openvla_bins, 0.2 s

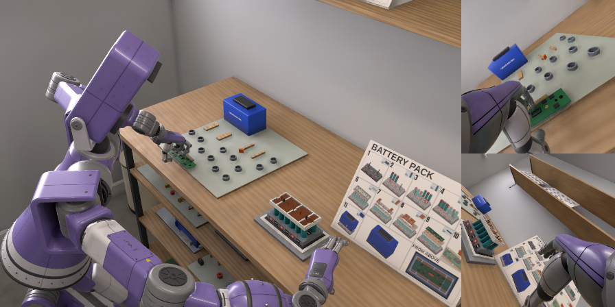R 255 282 1247, 54 24 80, 13 -97 20, 96, tips 15 -12 123, 21 106 124, 4 106 125, -13 107 122. L -199 21 1879, 4 82 58, -80 37 -47, 28, tips 16 -17 106, 16 -77 108, 6 -44 74, -10 -40 66. Base. Camera 1105, -3 -82 -57

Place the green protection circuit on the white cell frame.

128 128 128 128 128 128 255 128 128 128 128 128 128 128 128 128 128 128 128 134 125 131 128 128 128 74 128 128 128 128 128 128 128 128 128 128 128 128 128 128 128
